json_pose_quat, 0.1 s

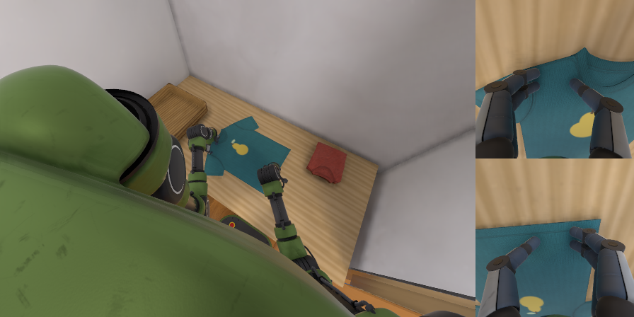R 421 59 23, 0 0 -100, -100 0 0, 46, tips 0 -32 146, 12 31 147, -12 31 147. L 423 433 23, 0 0 -100, 100 0 0, 46, tips 0 32 145, 12 -31 146, -12 -31 146. Base. Camera 85 36 857, 38 25 -89, 55 -84 0
{"right": {"position": [0.421, 0.059, 0.023], "rotation": [0.001, 0.706, -0.708, 0.002], "gripper": 0.046, "thumb": [0.000, -0.032, 0.146], "index": [0.012, 0.031, 0.147], "middle": [-0.012, 0.031, 0.147]}, "left": {"position": [0.423, 0.433, 0.023], "rotation": [0.001, -0.709, -0.706, -0.001], "gripper": 0.046, "thumb": [0.000, 0.032, 0.145], "index": [0.012, -0.031, 0.146], "middle": [-0.012, -0.031, 0.146]}, "base": [0.000, 0.000, 0.000]}

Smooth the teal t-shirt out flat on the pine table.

{"right": {"position": [0.421, 0.059, 0.020], "rotation": [0.000, 0.706, -0.708, 0.002]}, "left": {"position": [0.423, 0.433, 0.020], "index": [0.012, -0.032, 0.147], "middle": [-0.012, -0.032, 0.147]}}
